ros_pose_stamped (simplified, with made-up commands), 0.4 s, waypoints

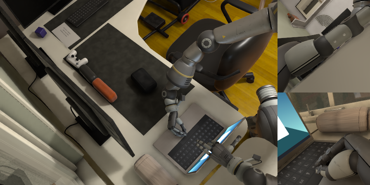R 655 37 32, -57 62 -55, 67 73 14, 0, tips 12 35 104, 18 42 106, 3 41 105, -9 36 98, -16 39 89. L 571 167 187, 41 -50 -76, -48 59 -64, 2, tips 104 -16 34, 16 -30 83, 4 -31 83, -11 -93 101, -30 -101 75. Camera 686 522 1252, 11 -52 -85, -98 8 -18
right_pose: {position: {x: 0.6551, y: 0.0374, z: 0.0321}, orientation: {x: -0.287, y: -0.831, z: -0.227, w: 0.419}}
right_gripper: {position: 0.0000}
right_thumb: {thumb_x: 0.0123, thumb_y: 0.0348, thumb_z: 0.1043}
right_index: {index_x: 0.0180, index_y: 0.0425, index_z: 0.1056}
right_middle: {middle_x: 0.0031, middle_y: 0.0408, middle_z: 0.1052}
right_ring: {ring_x: -0.0090, ring_y: 0.0362, ring_z: 0.0979}
right_little: {little_x: -0.0160, little_y: 0.0394, little_z: 0.0893}
left_pose: {position: {x: 0.5708, y: 0.1671, z: 0.1872}, orientation: {x: -0.317, y: 0.884, z: -0.323, w: 0.117}}
left_gripper: {position: 0.0023}
left_thumb: {thumb_x: 0.1036, thumb_y: -0.0158, thumb_z: 0.0343}
left_index: {index_x: 0.0160, index_y: -0.0304, index_z: 0.0830}
left_middle: {middle_x: 0.0040, middle_y: -0.0311, middle_z: 0.0828}
left_ring: {ring_x: -0.0106, ring_y: -0.0935, ring_z: 0.1010}
left_little: {little_x: -0.0298, little_y: -0.1007, little_z: 0.0752}

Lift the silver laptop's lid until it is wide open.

right_pose: {position: {x: 0.6555, y: 0.0281, z: 0.0109}, orientation: {x: -0.294, y: -0.832, z: -0.218, w: 0.417}}
right_thumb: {thumb_x: 0.0132, thumb_y: 0.0387, thumb_z: 0.1030}
right_index: {index_x: 0.0176, index_y: 0.0399, index_z: 0.1051}
right_middle: {middle_x: 0.0033, middle_y: 0.0410, middle_z: 0.1048}
right_ring: {ring_x: -0.0105, ring_y: 0.0418, ring_z: 0.1019}
right_little: {little_x: -0.0234, little_y: 0.0436, little_z: 0.0918}
left_pose: {position: {x: 0.5704, y: 0.1719, z: 0.1844}, orientation: {x: -0.317, y: 0.885, z: -0.321, w: 0.115}}
left_gripper: {position: 0.0000}
left_thumb: {thumb_x: 0.1039, thumb_y: -0.0158, thumb_z: 0.0344}
left_index: {index_x: 0.0183, index_y: -0.0232, index_z: 0.0739}
left_middle: {middle_x: 0.0072, middle_y: -0.0250, middle_z: 0.0726}
left_ring: {ring_x: -0.0106, ring_y: -0.0941, ring_z: 0.1011}
left_little: {little_x: -0.0298, little_y: -0.1008, little_z: 0.0752}
